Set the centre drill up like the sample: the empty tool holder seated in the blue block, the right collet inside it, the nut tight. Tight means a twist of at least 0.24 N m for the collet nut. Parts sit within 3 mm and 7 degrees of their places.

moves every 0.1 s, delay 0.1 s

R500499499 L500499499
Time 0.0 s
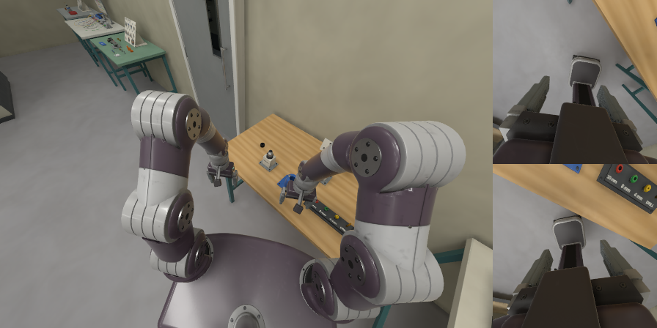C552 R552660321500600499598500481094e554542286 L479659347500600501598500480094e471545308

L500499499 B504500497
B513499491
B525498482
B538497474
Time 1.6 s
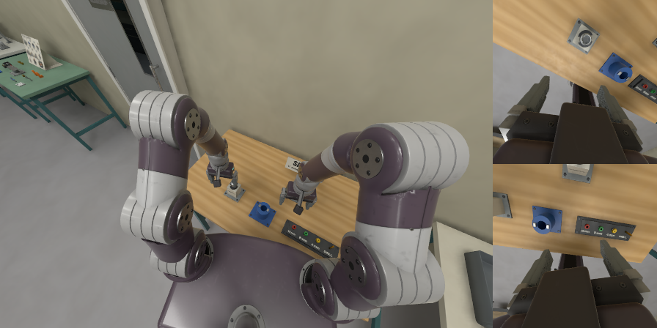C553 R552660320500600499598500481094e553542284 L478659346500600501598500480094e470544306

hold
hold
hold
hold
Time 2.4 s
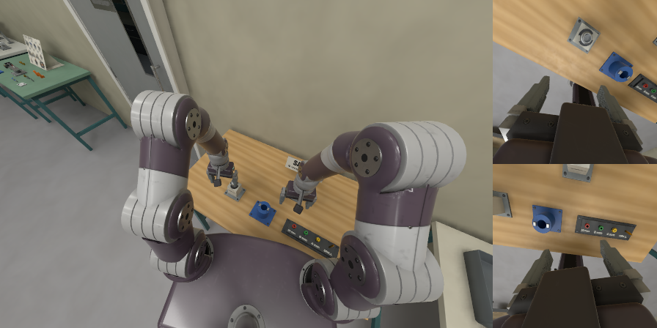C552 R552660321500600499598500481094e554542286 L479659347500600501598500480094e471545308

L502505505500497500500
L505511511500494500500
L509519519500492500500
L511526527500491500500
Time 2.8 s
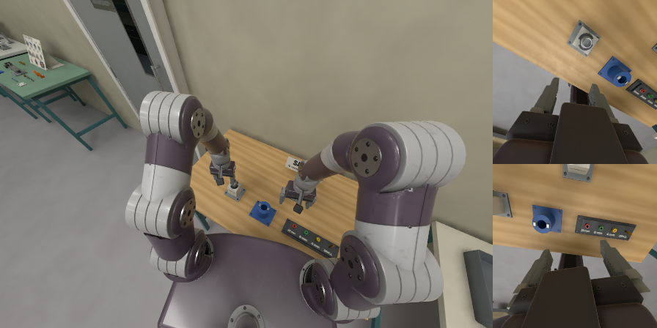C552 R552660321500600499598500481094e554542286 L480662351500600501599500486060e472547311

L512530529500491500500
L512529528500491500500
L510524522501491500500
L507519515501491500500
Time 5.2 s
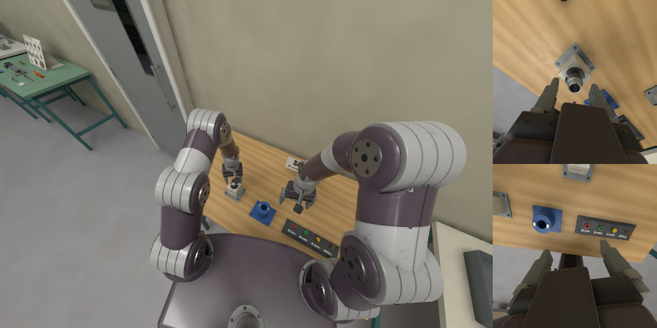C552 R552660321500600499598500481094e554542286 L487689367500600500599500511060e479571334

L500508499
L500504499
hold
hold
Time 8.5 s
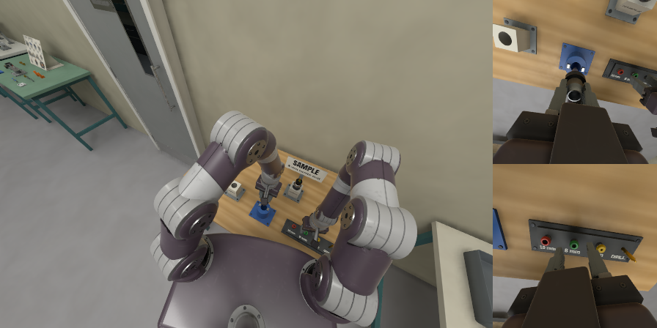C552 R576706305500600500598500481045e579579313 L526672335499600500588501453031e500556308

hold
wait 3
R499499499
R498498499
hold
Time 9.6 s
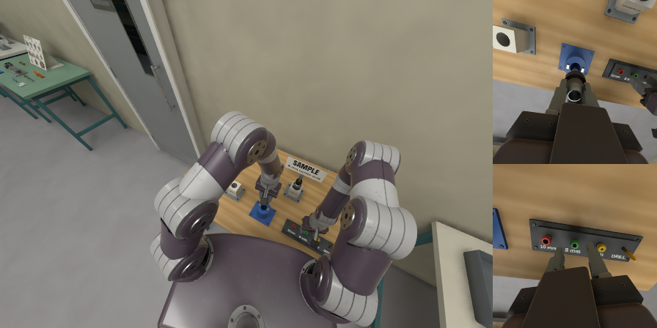C552 R576706305500600500598500481045e579579313 L526673335500600500588500453031e500556308

L499527498
L499533499
L499531499
L498524498
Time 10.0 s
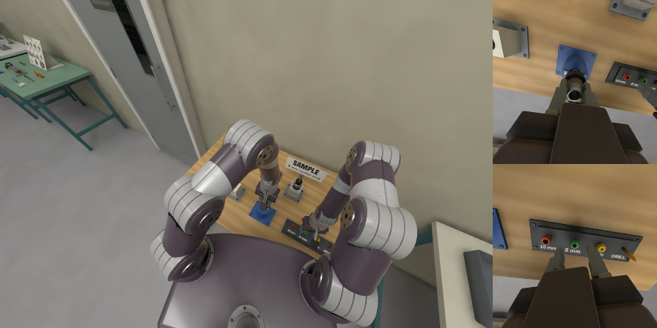C552 R576706305500600500598500481045e579579313 L526686335500600500588500452031e504564313

R499499498 L499515499
L499511499
L499507499
L499504500
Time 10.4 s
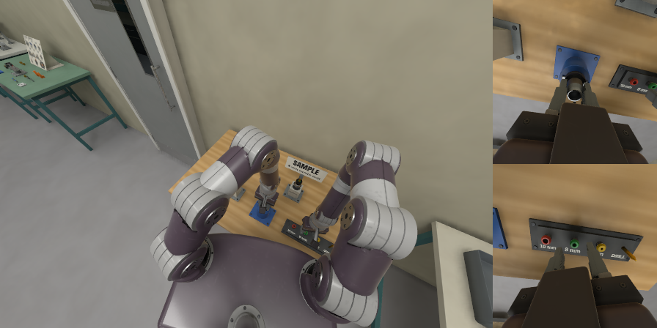C552 R576706305500600500598500481045e579579313 L526693335500600500588500452031e508571316

L499501500
hold
hold
R499505501
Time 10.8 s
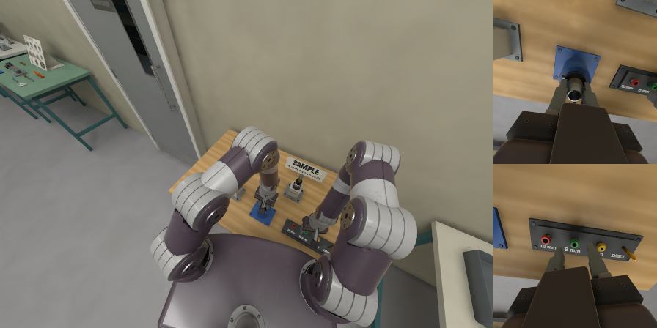C552 R576706305500600500598500481045e579579313 L526694335500600500588500452031e508572317

R499511501
R499512500
R500511500
R500508500
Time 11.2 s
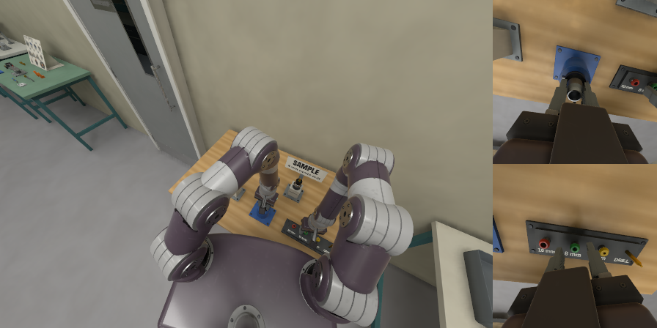C552 R576710305500600500598500481045e579583315 L526694335500600500588500452031e508572316

R499505499
hold
hold
R499499500500500500460
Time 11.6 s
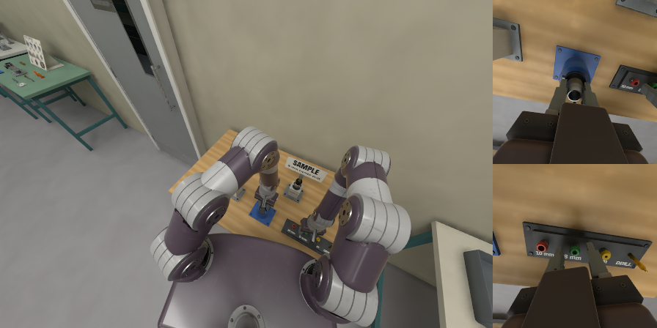C552 R576712305500600500598500481045e580586316 L526694335500600500588500452031e508572317

R499499500500500500460
R500499500500500500464
hold
hold
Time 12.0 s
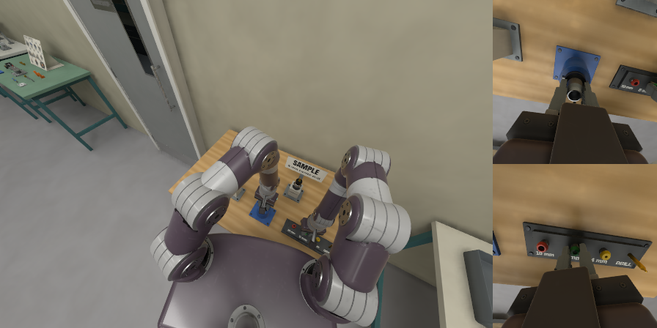C552 R576712305500600500598500481019e580586316 L526694335500600500588500452031e508572317

R499499499
hold
hold
hold
L500502500500500500529
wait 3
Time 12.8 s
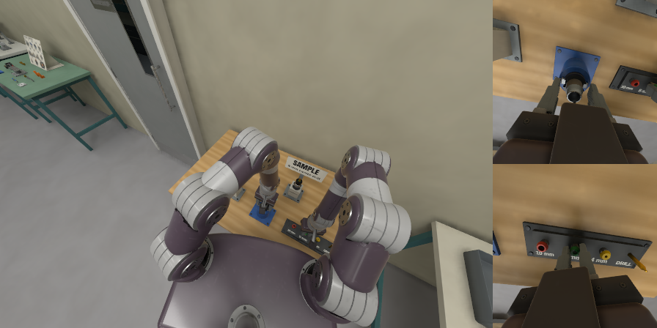C552 R576712305500600500598500481019e580586316 L526694335500600500588500452060e508573317

R499494499 L498493498500498500500
R499485499 L498483498500494500500
R491475503 L496473502500490500500
R478468510 L492465508500487500500
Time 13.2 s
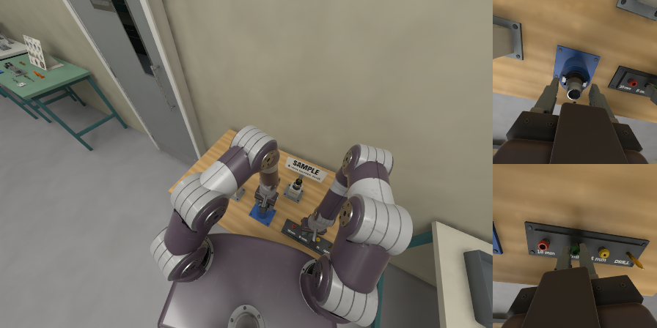C553 R576710305500600500598500481019e579583314 L526691334500600500590500456060e507570315

R466467517 L484470517500486500500
R459471521 L475487528500486500500
R457475522 L469503536500486501500
R457476523 L466510541500486501500
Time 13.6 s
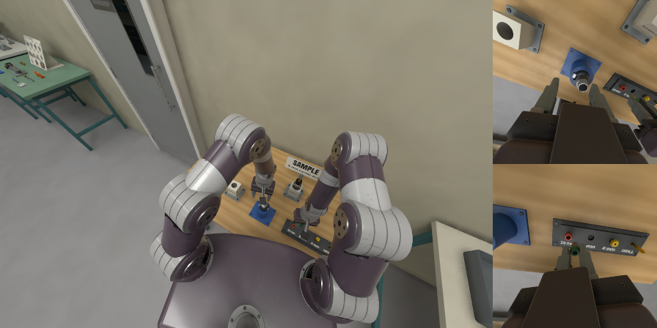C552 R561695313501600500598499481019e559566312 L519681344501600500597499477060e497564319

R458477523 L465513541500486501500
R457477523 L465514541501486500500
R457477521 L465514541501486500500
R460478520 L465513540501486501500
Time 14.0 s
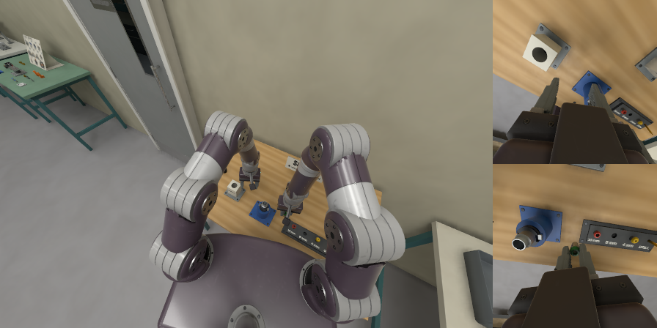C553 R544686322500600500598500481019e544559306 L504687362501600499600499497060e488571330

R465481518 L465514540501486501500
R470485515 L465514541501486501500
R476490512 L465514542501486501500
R482495510 L465514541501486500500
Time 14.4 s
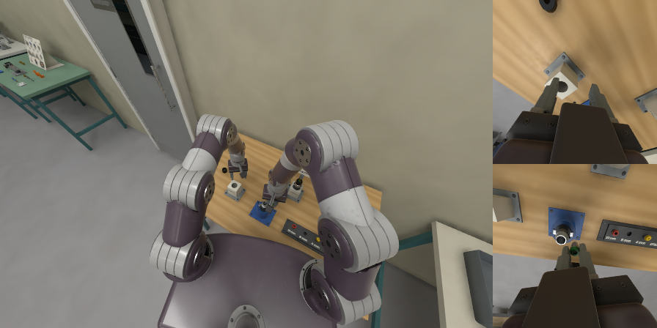C553 R530679330500600500598500481019e538557303 L489693379500600499598500518060e478581340

R488499506 L466514541501486500500
R494502502 L466514541501486501500
R498503500 L470516536502486501500
R500501499 L476518528502486501500
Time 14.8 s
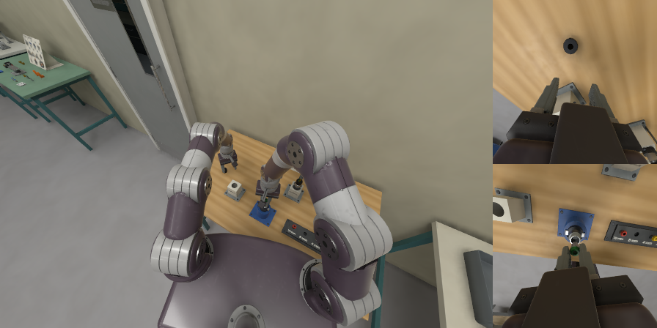C553 R526679332500600500598500481019e536558304 L476698395500600498593500536060e471592346

L484518519501487501500
L491518511501489500500
L496514505501492500500
L499510501
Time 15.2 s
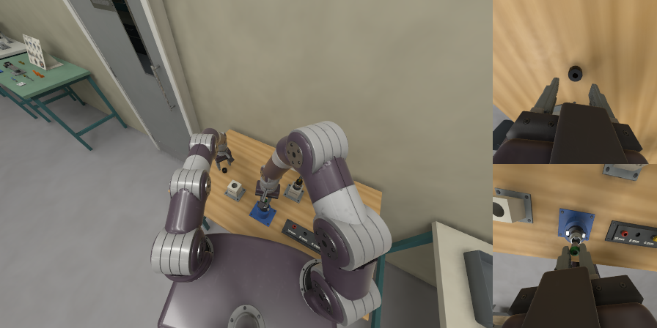C553 R525679332500600500598500481019e536558304 L469705404500600499585500552060e467606349

L500505499501499501500
hold
L501499499
hold
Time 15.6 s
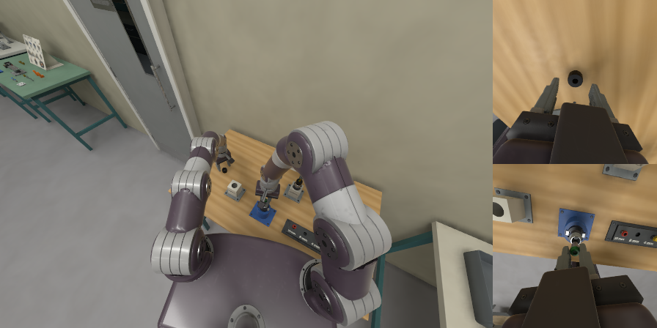C553 R525679332500600500598500481019e536558304 L468709404500600499583501555060e466609349

hold
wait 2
R502499498
hold
hold
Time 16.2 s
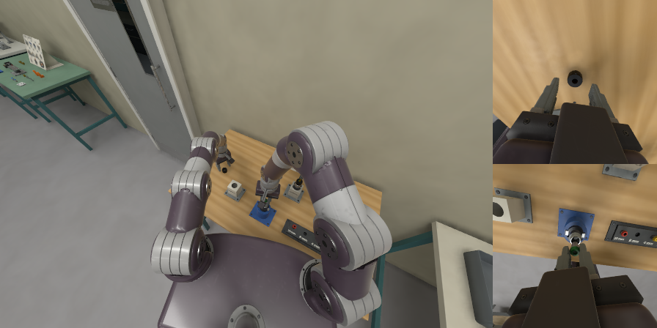C553 R526679332500600500598500481019e536558304 L468709404500600500583501555060e466609349

R501500499
hold
R501500499
R502504499
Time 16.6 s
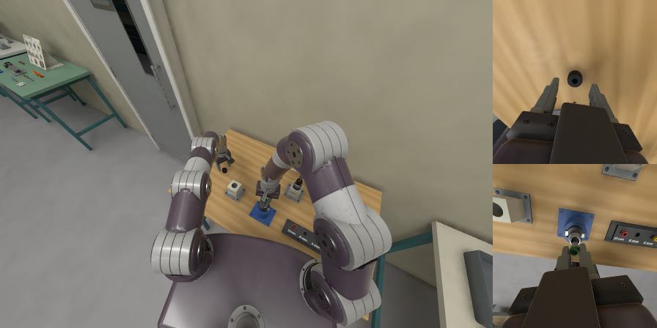C553 R526679332500600500598500481019e536558304 L468709404500600500583501555060e466609349

R502509499
R502512499
R501511499
R501511499
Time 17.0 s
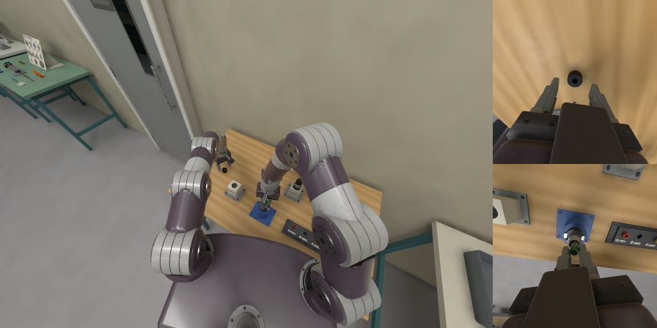C553 R526683332500600499598500481019e536561306 L468709404500600500583501555060e466609349

R500510499
R500508499
R500505499
R501502499
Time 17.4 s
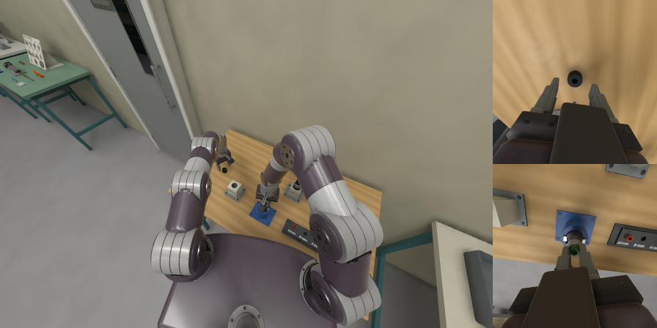C553 R526688332500600500598500481019e535564308 L468709404500600500583501555060e466609349

hold
R501500498
hold
R501500498500500500521
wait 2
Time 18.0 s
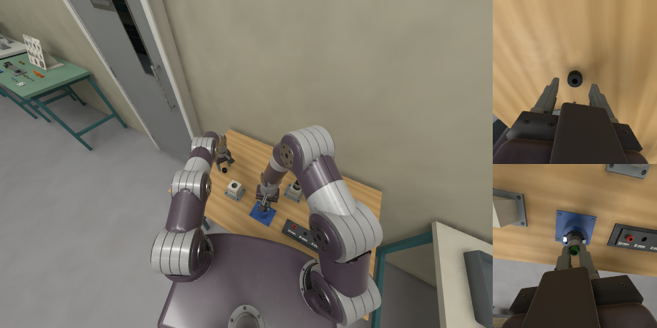C553 R526688332500600500598500481019e535565309 L468709404500600500583501555060e466609349

hold
R500498499500500500494
R501489499
R504480497
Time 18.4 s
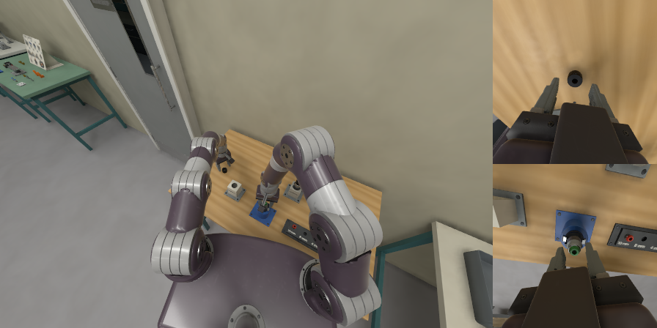C553 R526688332500600500598500481038e535565309 L468709404500600500583501555060e466609349

R516478490
R529481483
R539493477
R544505474
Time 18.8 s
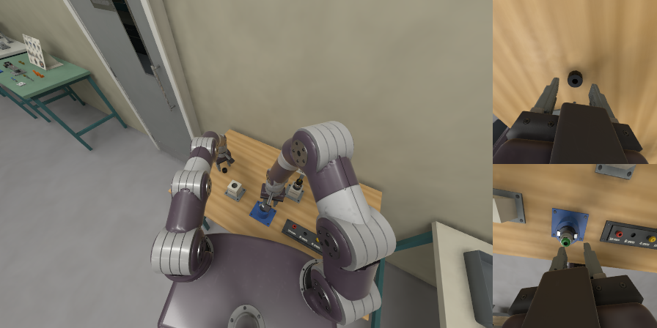C553 R533680329500600500598500481034e540557304 L468709404500600500583500555060e467609349

R547512472
R548513472500500499500
R548513472
R548513471
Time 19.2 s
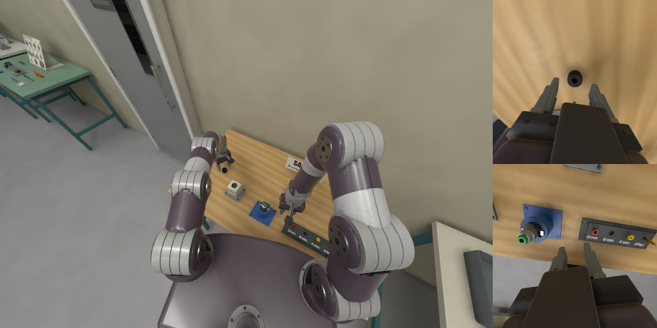C553 R554684317500600500598500481034e557558305 L468709404500600500583501555060e466609349

R547512472
R548511473e544511489
R550511473e548512489
R549512473e550513487
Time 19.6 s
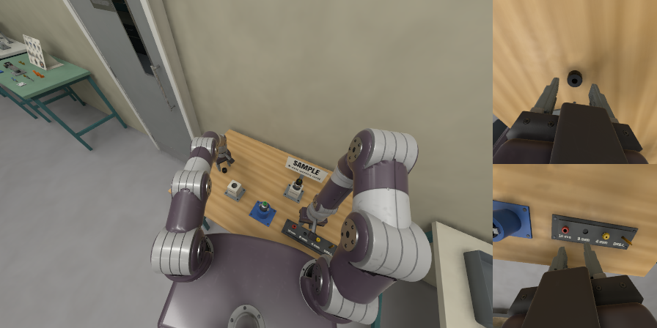C553 R571690306499600500598501481034e571562303 L468709404500600500583501555060e466609349

R547513472e548514484
R545513473e545513481 L500499499
R539512477
R531511482
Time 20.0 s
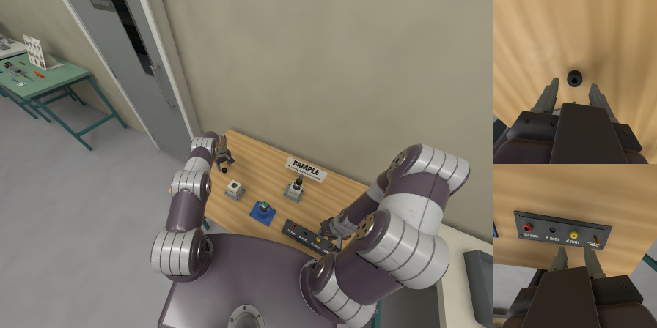C553 R591695295499600500598502481034e593567295 L468709404500600500583501555060e466609349

R522511487
R514510491
R507508495
R503506498
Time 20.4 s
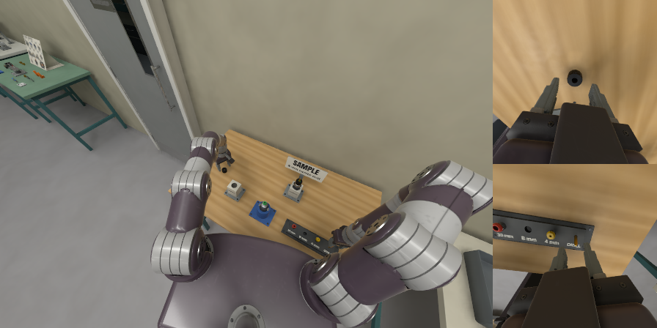C552 R601700289499600500598501481034e602572290 L468708405500600500583501555060e466609349

R500503499
hold
hold
hold
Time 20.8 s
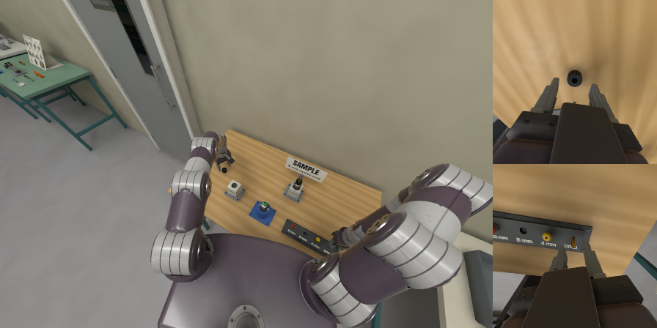C553 R602701289500600500598500481034e604574290 L468709404500600500583501555060e466609349

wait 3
R499500500
hold
R499499499
hold
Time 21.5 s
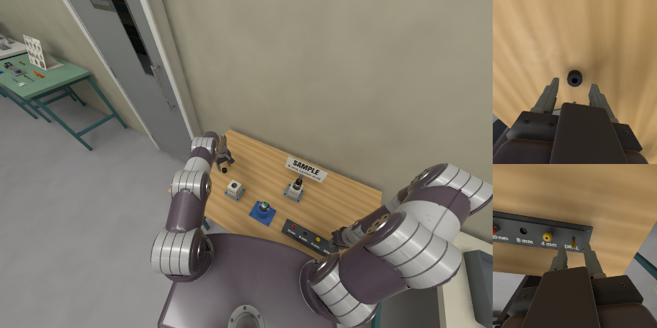C553 R602702289500600500598500481034e603574290 L468709404500600500583501555060e466609349

R499500499
R498506501
R498512502
R499515501
R499514500
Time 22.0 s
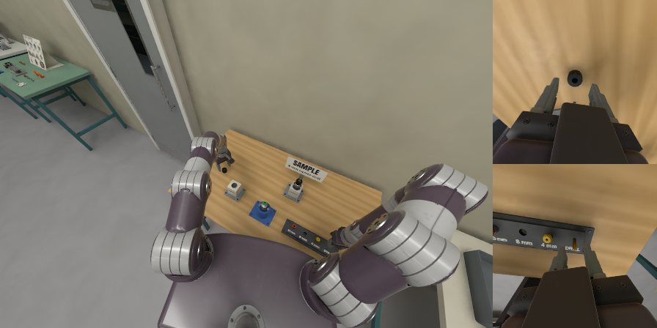C553 R601704290500600500598500481034e604577292 L468708404500600500583501555060e466609349

R499510499
R499506499
hold
hold
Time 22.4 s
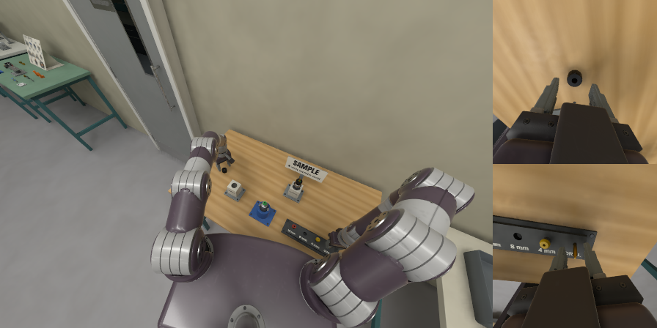C553 R601709290500600500598500481034e606582293 L468708404500600500583501555060e466609349

hold
R500499500500500500466
hold
hold
